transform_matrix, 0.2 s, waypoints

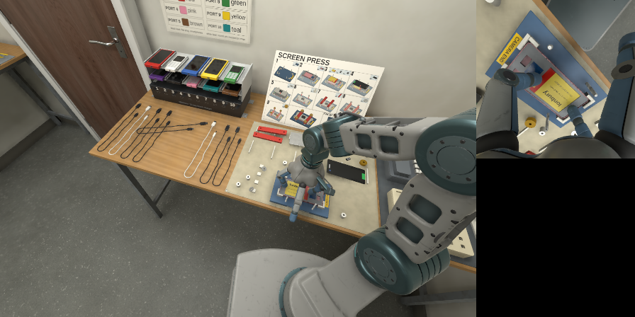R 399 12 38, 1 0 -100, 19 98 0, 71, tips 0 -45 157, 123 0 139, 0 45 157, -124 0 138. Base. Camera 13 173 691, 59 8 -80, 13 -99 0
matrix: -0.982 0.189 0.008 0.399 0.189 0.982 -0.003 0.012 -0.008 -0.001 -1.000 0.038; gripper: 0.071; thumb: 0.000 -0.045 0.157; index: 0.123 0.000 0.139; middle: 0.000 0.045 0.157; ring: -0.124 0.000 0.138
base: 0.000 0.000 0.000

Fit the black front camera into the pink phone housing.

matrix: -0.982 0.189 0.008 0.399 0.189 0.982 -0.003 0.012 -0.008 -0.001 -1.000 0.051; gripper: 0.072; index: 0.124 0.000 0.138; middle: 0.000 0.046 0.157
